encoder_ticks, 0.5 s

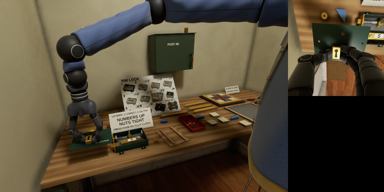R joints 99 -3 -112 89 -68 8 -57, 698 228 125, 1 0 -100, -52 -86 -1, 20, tips 0 -21 176, 15 21 178, -15 21 177. Torso joints 723. Base. Camera 160 427 484, 66 -68 -34, -73 -68 -5
3172,2012,773,3058,1279,2143,1401,20,0,-21,176,15,21,178,-15,21,177,723,0,0,2048

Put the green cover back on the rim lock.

3193,2142,763,3222,1283,2104,1422,5,0,7,162,15,0,169,-15,0,169,723,0,0,2048
